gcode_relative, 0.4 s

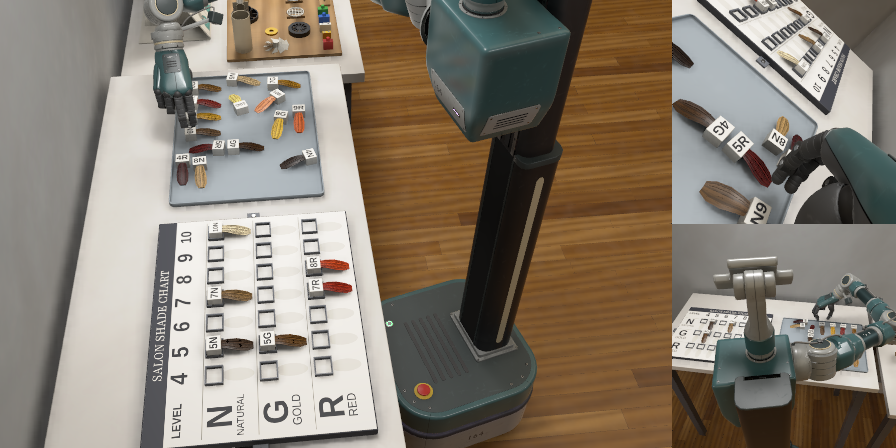R 536 -317 68, 0 0 -100, 17 99 0, 35, tips 15 22 124, 24 72 126, 6 71 125, -10 40 66, -21 39 60. Base. Camera 669 978 1070, -23 -65 -73, -94 34 0

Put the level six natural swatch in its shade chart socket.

G91 G1 X-0.3 Y-0.9 Z-8.5 A0.0 B0.0 C0.0 S34.6
